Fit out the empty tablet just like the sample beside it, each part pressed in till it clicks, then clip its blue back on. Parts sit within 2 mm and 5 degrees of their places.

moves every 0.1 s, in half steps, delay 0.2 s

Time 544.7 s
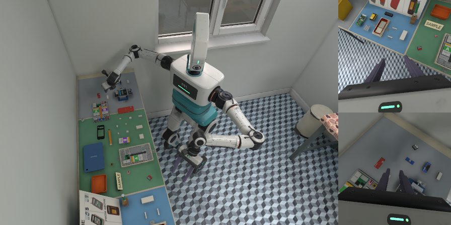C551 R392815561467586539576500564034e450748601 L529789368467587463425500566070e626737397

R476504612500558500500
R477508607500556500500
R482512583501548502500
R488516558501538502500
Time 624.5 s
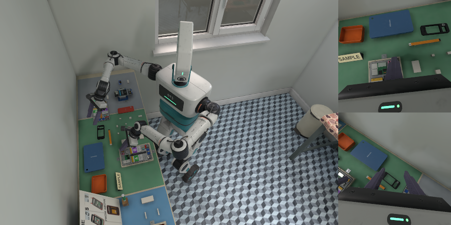C551 R388789461463587466434500575070e417735558 L438818424449585486474500596000e527743385

L500514500
L500510500
L500512500
L500516500
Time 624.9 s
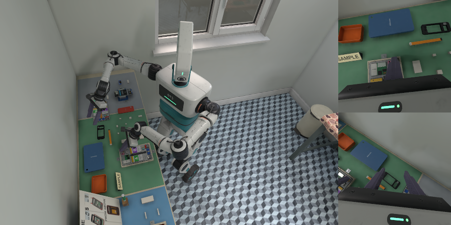C551 R388789461463587466434500575070e417735558 L437820424449585486474500596000e527745385

L500518500
L500518500
hold
hold
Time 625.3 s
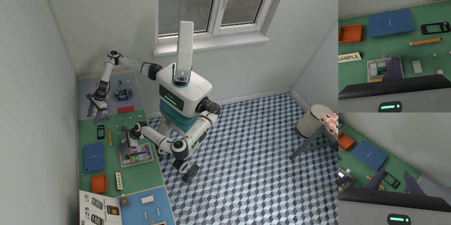C551 R388789461463586466434500575070e417735558 L437820424448584486474500596000e527745385

R502510499500496500460 L500506500
R505520496500488500460 L500494500500500497540
R517532493502472499460 L500486500500500500540
R533542488502456499500 L502482496500498500540
R543548484500446500460 L514478485500496500540
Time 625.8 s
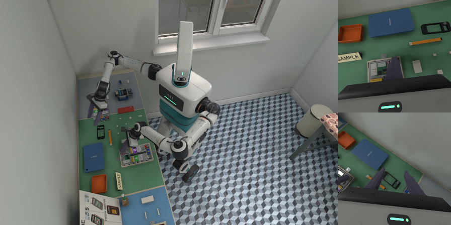C551 R388791460464587465431500572070e418736559 L437820424449585486474500596000e527745385

R550548480500440500479 L525476469500492500540
R554548482500440500500 L545480447502486499540e545478467
R554548482502440499500 L563486427502484499530e564480458
R554550482503438500500 L573484414499482498500e578484455
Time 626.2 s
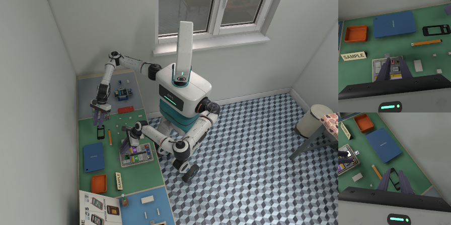C551 R397801457480587455408500540030e419739562 L440815420449585484470500596039e530742383

R550550483501440502500 L577478409499482498500
R541542488500448500500 L577470409500482497500e591476465
R530530493500458500500 L578468410500482497500e596472472
R518516497500474500500 L580468409500482497500e601480478
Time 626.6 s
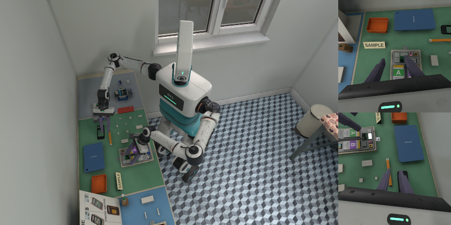C551 R409812453502588452400500495026e418741559 L456811402452585478458500591069e547738374

R506506498500490500500 L580468409502482499500e598486488
L577466409502482499500e600484494
L577468409499482498500e593488501
L578468410499482498500e588494508
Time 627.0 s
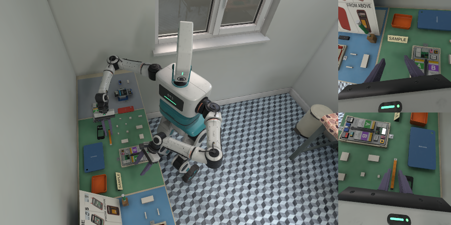C551 R414817452513588454403500474026e417743556 L474804382456586472446499584069e570733369

L580466409500480497500e586496512
L578466407500480497500e576494516
L576470411500482497500
L566474424500484497500
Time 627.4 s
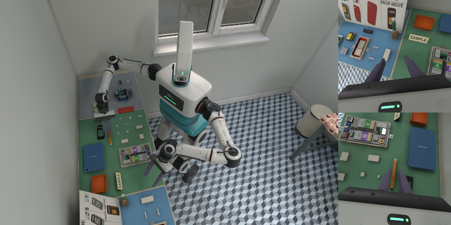C551 R414817452513588453403500474026e417743556 L491796362461586467435500576069e591732370

L552478439500484500500
L532486462500490500500
L516492481499494498500
hold
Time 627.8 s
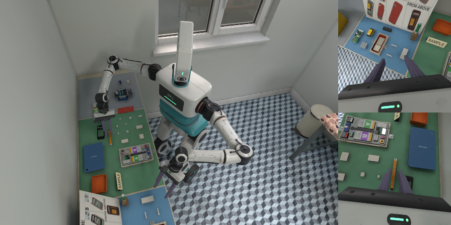C551 R414817452513588454403500474026e417743556 L506790345466586463426499567069e604732374

L500500497
hold
hold
R503508498
R505516494500498500500
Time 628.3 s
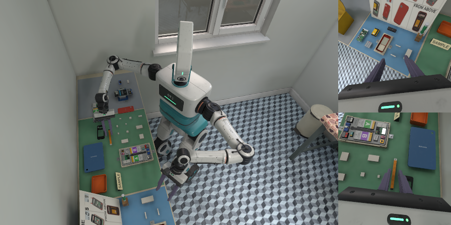C551 R413817452513588454403500474026e417743556 L508789342468586462424500565069e605732374

R504518492
R502518493
R502516496
R502514499
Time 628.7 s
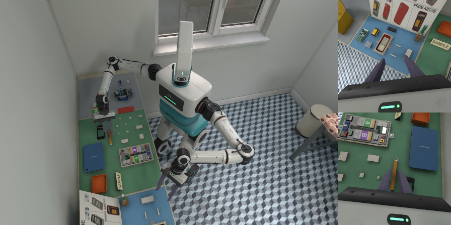C551 R414820451513588454404500473026e416744555 L508789342468586462424500565069e605732374

R502512499
R500508500
hold
hold
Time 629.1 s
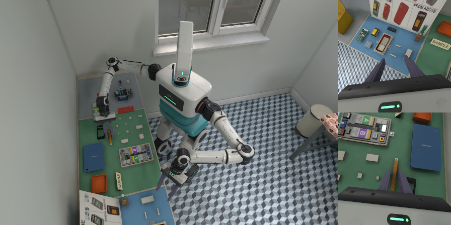C551 R415823450513588454404500473026e416745554 L508789342468586462424500565069e605732374

R499500498500500500483
hold
hold
hold
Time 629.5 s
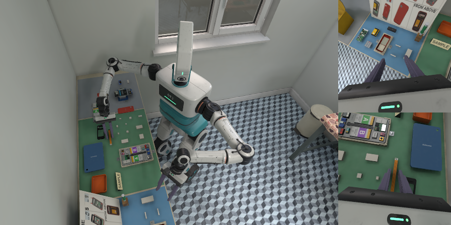C551 R414823450513588454404500473024e416745554 L508789342468586462424500565069e605732374

hold
hold
R502488499
R504476499500504500500
R512464493500516500500
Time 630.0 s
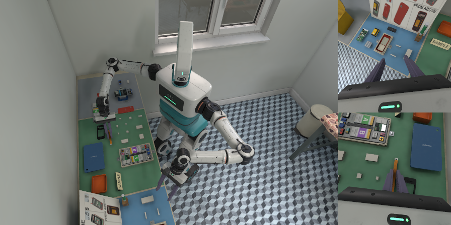C551 R415823450513588454404500473011e416745554 L508789342468586462424500565069e605732374

R525460484500528500500
R540474473503540500500
R552492466502550499500
R562500462500554500500
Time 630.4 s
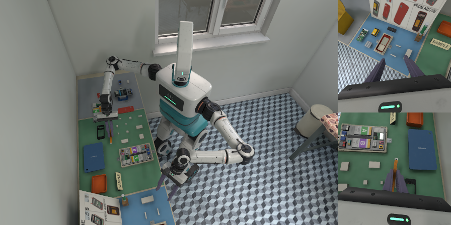C551 R418815448505588452401500489011e416743554 L508789342468586462424500565069e605732374

R566500459500556500500
R568498455499560498500
R574500453499564498500
R577502453500566500500
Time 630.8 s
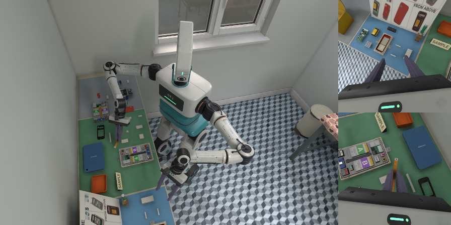C551 R432815439486588455404499529011e413744541 L508789342468586462424500565069e605732374

R579500452500566500500e537522328
R580500453500566500500e560520332
R580502456500566500500e578522346
R573506461498562501500e584506368
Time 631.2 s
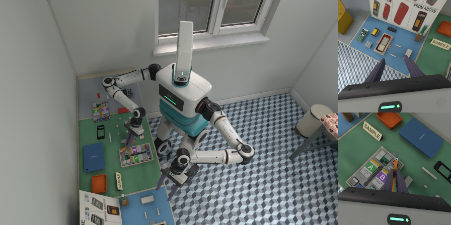C551 R447815430468588465426500567011e416750507 L508789342468586461424500565069e605732374

R557510473498552501500e574484401
R539510482499540498500e554476435
R518508491499522498500e527484470
R505504496499508498500e508490491
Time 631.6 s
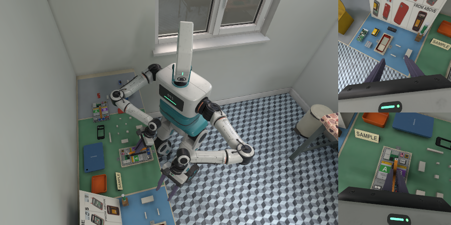C551 R464817421454587484467499594011e433750478 L508789342468586462424500565069e605732374

Re502494499
R502500499
hold
hold
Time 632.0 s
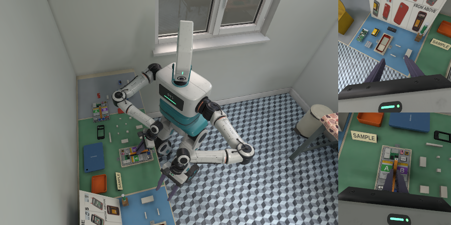C551 R465817420454588487474500597011e437748474 L508789342468586462424500565069e605732374

hold
R496504498
R493508498
R490510497
R490510497
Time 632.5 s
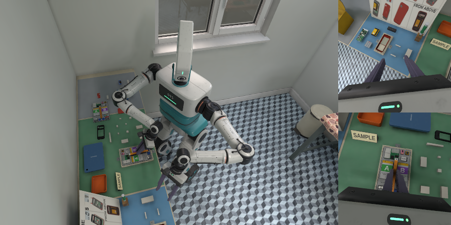C551 R465818420454588487473500596011e437748474 L508789342468586462424500565069e605732374

R494508499
R498506501
R500506500
R502506499500500500506
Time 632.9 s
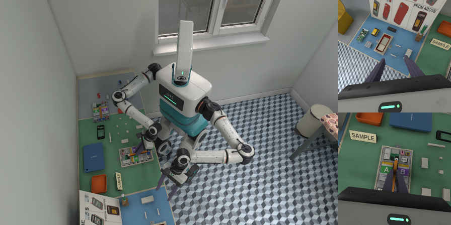C551 R464820419454588487473500596011e437749475 L508789342468586462424500565069e605732374

hold
hold
hold
R500500500
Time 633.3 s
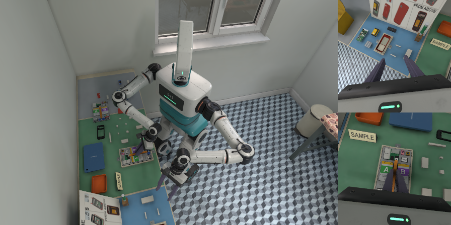C551 R463821419454588487474500596011e437749475 L508789342468586462424500565069e605732374

hold
hold
hold
R500492500
R500484500500500500483
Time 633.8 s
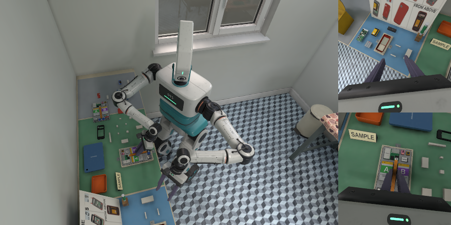C551 R464821419454588487473500596017e437749475 L508789342468586462424500565069e605732374

R500486500
hold
hold
R500502500
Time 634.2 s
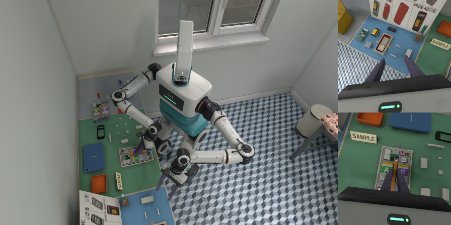C551 R464819419454588487473500596017e436748475 L508789342468586462424500565069e605732374

R499510498
R499518498
R500516500
R500512500
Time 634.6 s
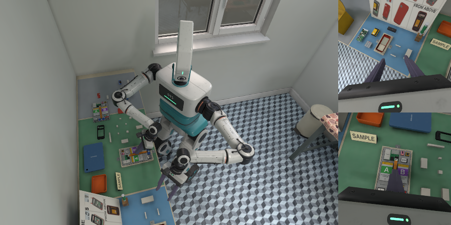C551 R463819419454588487473500596000e437749475 L508789342468586462424500565069e605732374

R500514500
R500518500
R500522500
R500524500
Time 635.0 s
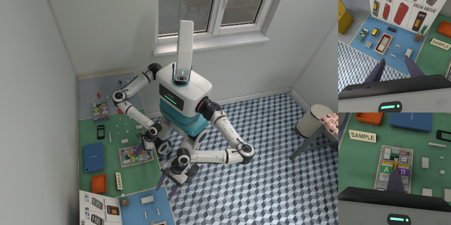C551 R463821419453587487474500596000e437750475 L508789343468586461424500565069e605732374

hold
hold
R500510500
R500496500503498498540
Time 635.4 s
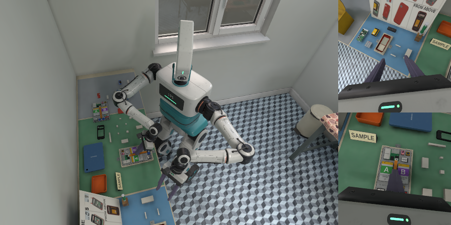C551 R463821419453587487474501596000e437750474 L508789343467586461424500565069e605732374

R500486500502498499540
R497480500499498498540
R483476497500486500540
R465476496498472501540
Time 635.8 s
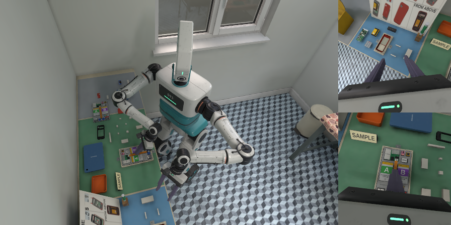C551 R463819419454588487472500596000e437749474 L508789342468586462424500565069e605732374

R441484494498456501540
R420494492498444501540
R406498490498440501540
R401498491498438501540
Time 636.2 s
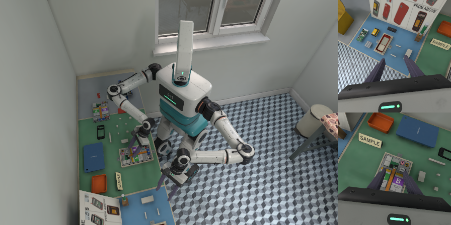C551 R453815418458587475449500586073e429744483 L508789342467586462424500565069e605732374

R401500491500436503526
R404500491498436501500
R408498490498442501500e481486581 Le500502500
R414498494498446501500e490480557 Le500504500
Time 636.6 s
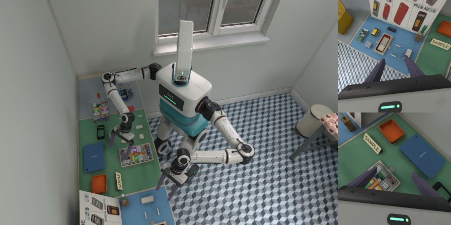C551 R432815416474587458415500552128e416740507 L508789342467586462424500565069e605732374

R421498494498448501500e494490539 Le500504500
R425498493498450501500
R426500495498452501500
R430500497498452501500
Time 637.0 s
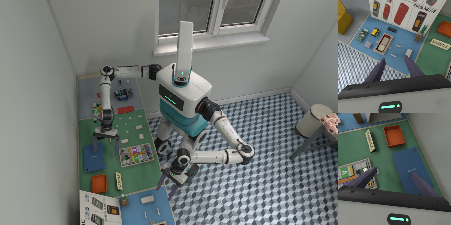C551 R413815414493586450401500514128e413738521 L508789342467586462424500565069e605732374

R439500498498452501500
R460500497497462502500
R480500497498478501500
R492500499
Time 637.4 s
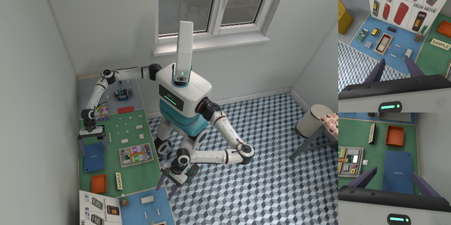C551 R398814414511586449402501479128e413743519 L508789342468586462424500565069e605732374

hold
hold
R498500501498500501500
hold
